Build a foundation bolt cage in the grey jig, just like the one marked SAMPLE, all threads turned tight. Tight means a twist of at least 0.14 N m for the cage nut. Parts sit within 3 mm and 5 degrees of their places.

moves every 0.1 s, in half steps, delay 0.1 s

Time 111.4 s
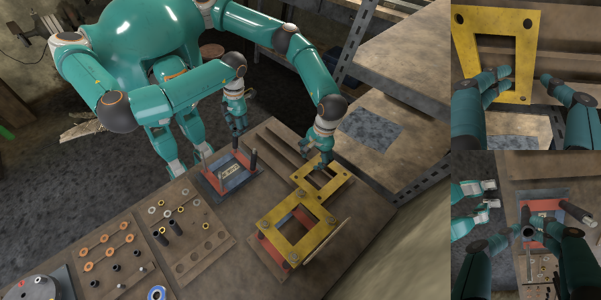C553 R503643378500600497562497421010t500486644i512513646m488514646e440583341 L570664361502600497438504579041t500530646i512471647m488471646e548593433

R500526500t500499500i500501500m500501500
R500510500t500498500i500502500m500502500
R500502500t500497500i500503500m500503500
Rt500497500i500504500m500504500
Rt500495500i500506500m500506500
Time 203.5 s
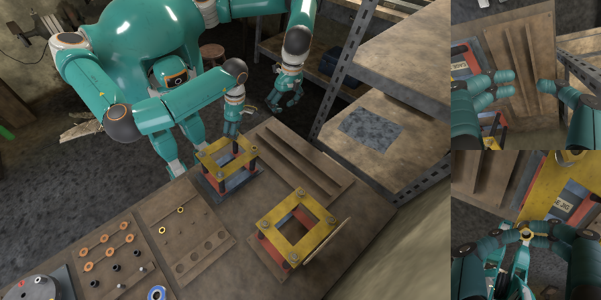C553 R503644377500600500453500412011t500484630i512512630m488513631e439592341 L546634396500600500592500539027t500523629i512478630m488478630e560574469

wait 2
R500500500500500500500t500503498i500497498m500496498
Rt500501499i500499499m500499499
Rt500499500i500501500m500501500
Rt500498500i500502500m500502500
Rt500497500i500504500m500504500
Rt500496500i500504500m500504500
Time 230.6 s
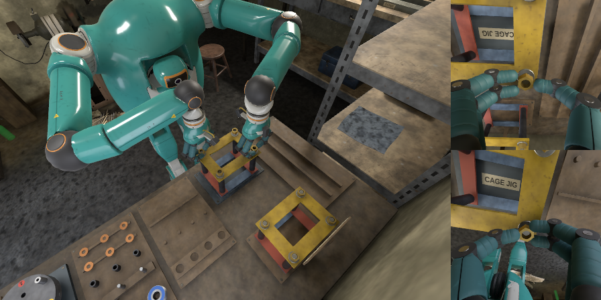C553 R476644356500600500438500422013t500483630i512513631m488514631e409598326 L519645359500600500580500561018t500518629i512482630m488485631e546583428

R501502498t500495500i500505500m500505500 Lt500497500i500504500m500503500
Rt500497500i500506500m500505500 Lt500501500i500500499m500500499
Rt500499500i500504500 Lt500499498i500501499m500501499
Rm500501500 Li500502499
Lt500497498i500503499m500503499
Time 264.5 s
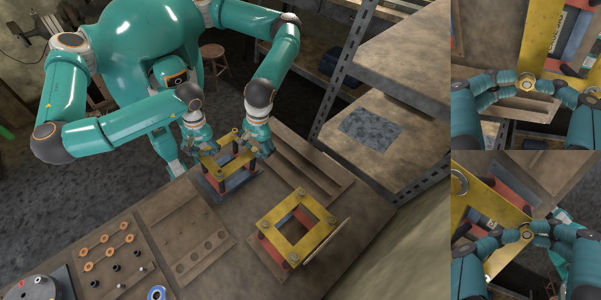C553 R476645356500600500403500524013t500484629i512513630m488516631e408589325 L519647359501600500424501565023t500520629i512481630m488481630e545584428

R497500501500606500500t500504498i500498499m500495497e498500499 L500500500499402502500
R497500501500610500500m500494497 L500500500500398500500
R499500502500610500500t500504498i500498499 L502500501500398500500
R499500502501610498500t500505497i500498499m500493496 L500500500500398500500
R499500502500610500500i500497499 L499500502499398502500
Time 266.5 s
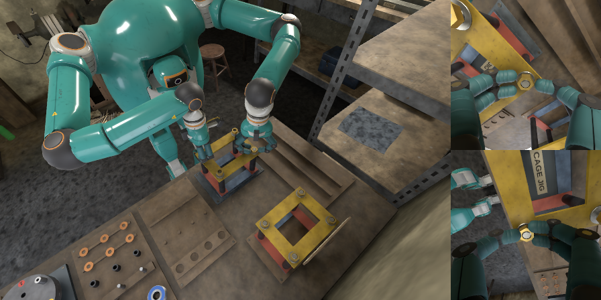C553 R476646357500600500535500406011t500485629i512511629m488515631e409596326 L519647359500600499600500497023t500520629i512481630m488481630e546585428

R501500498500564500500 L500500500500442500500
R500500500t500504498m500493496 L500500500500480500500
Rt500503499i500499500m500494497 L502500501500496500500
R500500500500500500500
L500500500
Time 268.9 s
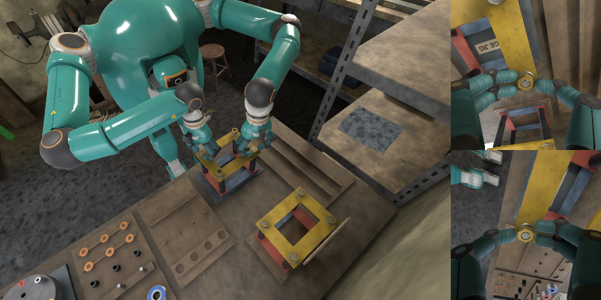C553 R476646357500600500591500458024t500479630i512519630m488520631e408594325 L519647359500600500595500532023t500520629i512481630m488481630e546585428

R500500500500390500500
R500500500500390500500
R498500499500390500500e499486497
R498500499500390500500
R498500499500388500500
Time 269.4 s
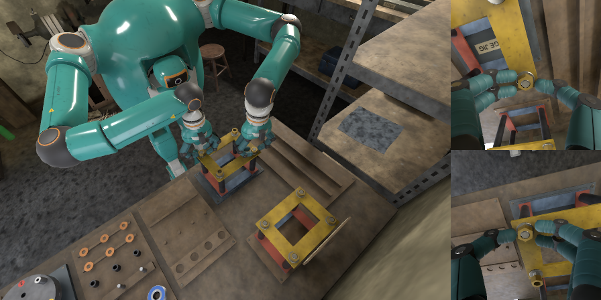C553 R475646357500600500582500557024t500479630i512519630m488520631e408592325 L519647359500600500595500532023t500520629i512481630m488481630e546585428

R501500498498388499500
R501500498498390499500
R501500498500390500500
R499500497499390502500
R499500497499390502500
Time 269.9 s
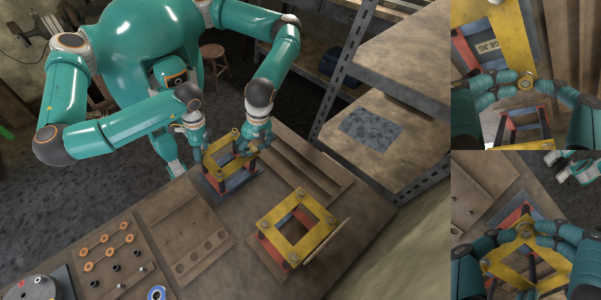C553 R475646356500600500491500600024t500479630i512519630m488520631e408591325 L519647359500600499595500532023t500520629i512481630m488481630e546585428

R500500500500390500500
R502500501500398500500e500490500
R501500498500436500500
R501500498500476500500
hold
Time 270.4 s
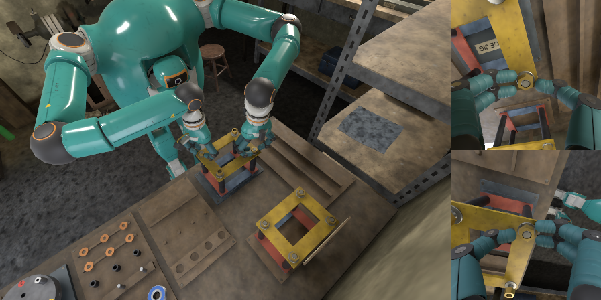C553 R475646356500600500417500555024t500479630i512519630m488520631e408589325 L519646359500600499595500532023t500520629i512481630m488481630e546585428

hold
Rt500505500i500496500m500496500 Lt500496500i500504500m500504500
Ri500495500m500495500 Lt500495500i500505500
Rt500505500m500495500 Li500505500m500504500
Rt500503500i500495500m500495500 Lt500501500i500505500m500504500
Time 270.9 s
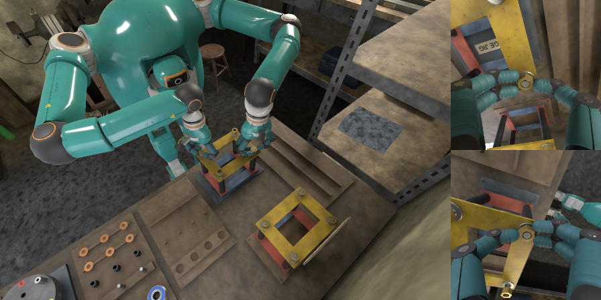C553 R475646356500600500416500554016t500483630i512516630m488517631e408589325 L519647359500600500595500532016t500517630i512484630m488484630e546585428

Rt500498500i500495500m500500499 Li500501500m500504500
Ri500495500m500500499 Li500499500m500504501
R500500500i500495500 Lm500505500
Ri500495500 Lt500497499i500502499m500501499
Ri500495500 Lt500492496i500507497m500504497
Rt500501499i500497499 Lt500492496m500504497
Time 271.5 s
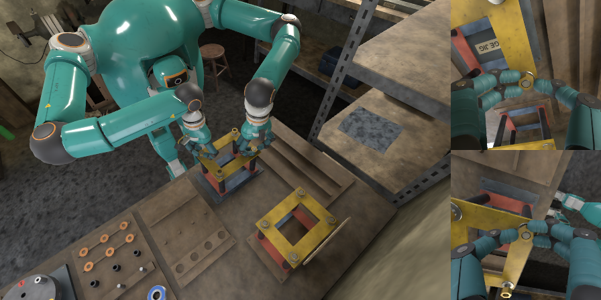C553 R475646356500600500416500554014t500482630i512510631m488516630e408589325 L519647359500600500595500532014t500518629i512485631m488489631e546585428

Rt500507497i500495497m500495498 Lt500492496i500508497m500506497
Rt500513494i500491494m500491496 Lt500491495i500509496m500507496
R502500501500506500500t500516491i500488491m500488494 L500500500500506500500
R502498501500536500500t500514492 L500500500500536500500t500490495i500510495m500508496
R502500501500568500500i500487491m500487493 L500500500500568500500
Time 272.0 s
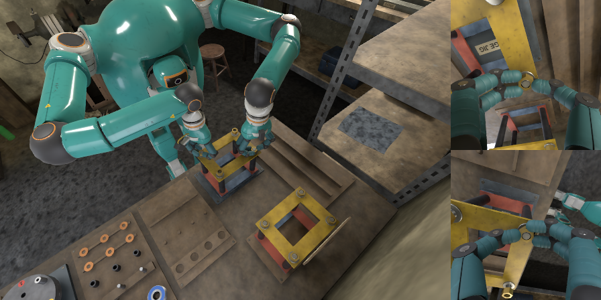C553 R475646356500600500419500558010t500485629i512509631m488515630e408589325 L519647359500600500596500527011t500516629i512487630m488489630e546585428

R500500500500582500500t500514491 L500500500501582498500
R499500502500584500500 L502500501501586498500
R499500502498584499500 L502500501500586500500
R502500501498584499500 L503500499500586500500
R502500501500584500500e500500500 L501500498498586499500
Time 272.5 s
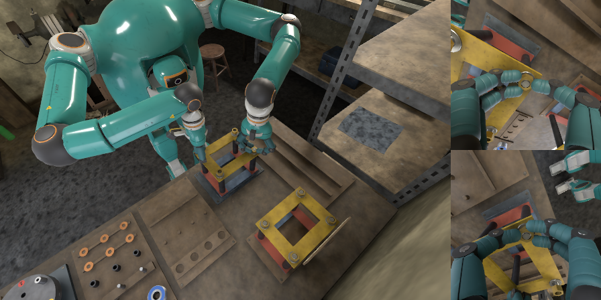C553 R475646356500600500481500598010t500485629i512508631m488515630e408590325 L519647359499600500587501451011t500516629i512486631m488489630e546585428

R502500501500582500500 L500500500499584497500
R502500501500572500500 L502500501499574497500
R502500501500562500500 L503500499500562500500
R502500501500558500500 L503500499500556500500
R503500499498552499500 L503500499500552500500t500489494i500512494m500510495
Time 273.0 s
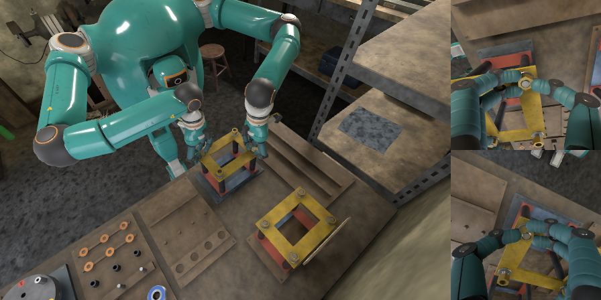C553 R475646357500600500548500588010t500485629i512508631m488515630e408591325 L519647359499600500536500407011t500515629i512486631m488489630e545585428

R503498499498532499500 L503500499500534500500t500487493i500513493m500511494
Lt500486492i500514492m500512493
hold
R503500499500500500500
hold
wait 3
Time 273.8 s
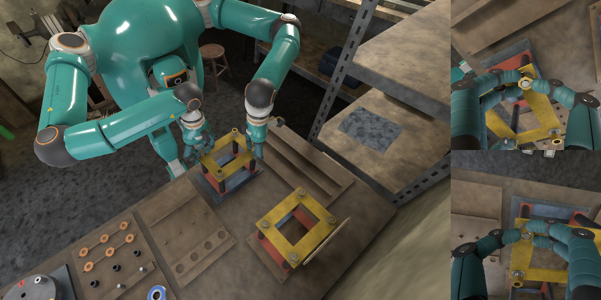C553 R475646357500600500565500576010t500485629i512508631m488515630e408592325 L519647359499600500516501401011t500515629i512486631m488489631e545584428

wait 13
R502500501500530500500 L503500499498530499500
R502500501500560500500 L503500499498562499500
R503498499500572500500t500514492i500487492m500486492 L503500499500572500500
R503498499500574500500 L503500499500574500500
R503500499500574500500e503498499 L503500499498574499500
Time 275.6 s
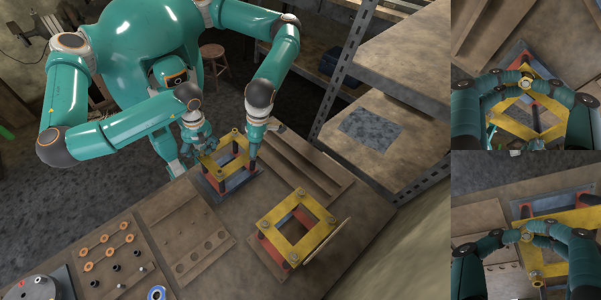C553 R475646357500600500591500542010t500485629i512508631m488515631e408593325 L518647359499600501473500404011t500515629i512486631m488489631e545584428

R503500499500568500500 L503500499498568499500
R501500498499542502500 L504500497500544500500i500515491
R501500498499516502500
hold
hold
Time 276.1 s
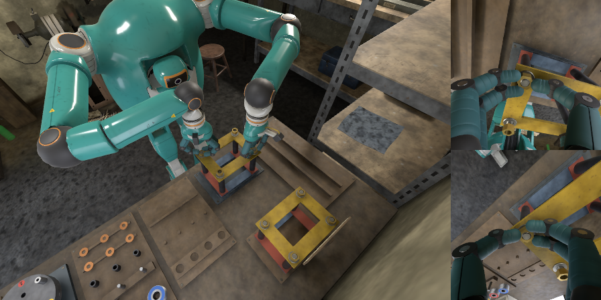C553 R475646357500600500600500504010t500485629i512508631m488515630e409593325 L518647359499600501438500422010t500515629i512485631m488490631e545584428

R501500498500530500500
R503500499500562500500
R504500497502574501500
R502500497502574501500
R502500497500574500500
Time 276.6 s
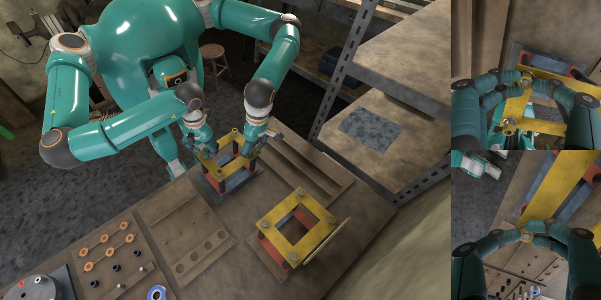C553 R476646357500600500592500461009t500485629i512507631m488515630e409594325 L518647359499600501438500422010t500515629i512485631m488490631e545584428

R502500497500570500500
R501500498500544500500
R500500496499516502500i500493496m500484490
Rt500514491i500499501m500483490
Li500516490m500510494
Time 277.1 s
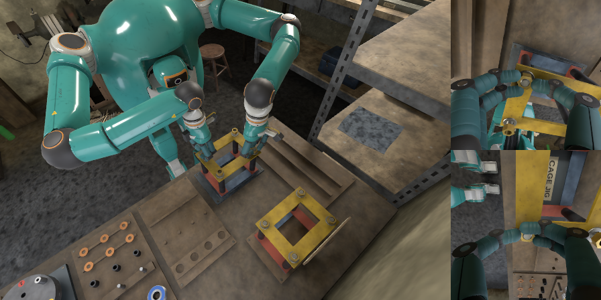C553 R476646357500600500570500428006t500485630i512501627m488516631e409595326 L518647359499600501438500422010t500515629i512485631m488490631e545584428

R500502496500506500500
R500502496500530500500t500514490i500500502m500483489
R500502496500558500500
R503502495500572500500i500502502e500500500
R503502495500574500500
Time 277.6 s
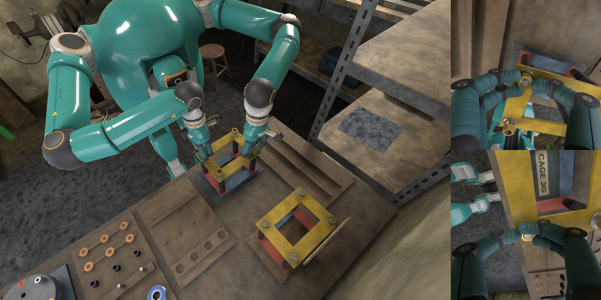C553 R476645357500600500545500411005t500486629i512499627m488516631e409596326 L518647359499600501438500422010t500515629i512485631m488490631e545585428

R503504495502574501500t500514491i500505504m500483489
R500504496502568501500t500516490i500503505m500481488
R499504497500544500500
hold
hold
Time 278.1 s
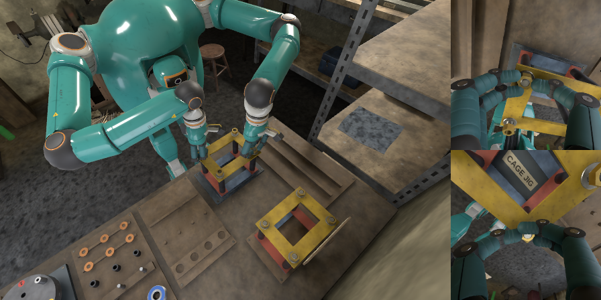C553 R476645357501600500494500400004t500487629i512498627m488517631e409597326 L518647359499600501438500422010t500515629i512485631m488490631e545584428

Ri500504505m500479487
R499506497501506503500
R497506496501530503500
R497506496502550501500
R497506496500538500500t500515489i500506505m500479485
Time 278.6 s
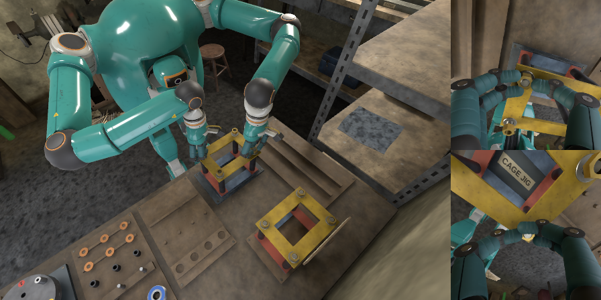C553 R476645357501600500479500402003t500487629i512498628m488517631e409597326 L518647359499600501438500422010t500515629i512486631m488490631e545584428

R497506496499516502500
hold
hold
Rt500508495i500503503m500488493 Lt500493496i500509495m500505497
Rt500500501i500501500m500499500 Lt500501500i500501500m500501500
Rt500498500i500502500m500501500 Lt500502500i500499500m500498500
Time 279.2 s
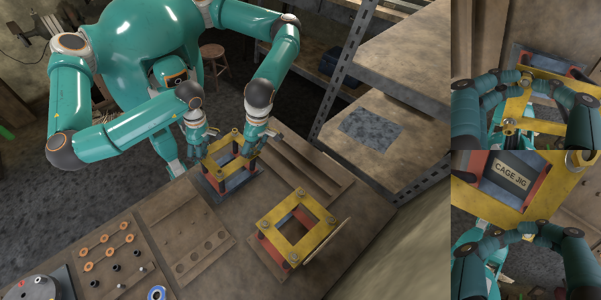C553 R476645357501600499468500405004t500487629i512498628m488517632e409597326 L518647359499600501438500422011t500516629i512485631m488490631e545584428

Rt500497500i500504500m500503500 Lt500503500i500497500m500497500
Rt500496500i500505501m500505500 Lt500503500i500495500m500496500
Rt500493500i500513502m500508500 Lt500503500m500496500
R498504499t500493500i500522504m500504499 Lm500496500
Rt500498500i500525505m500499499 Lm500496500
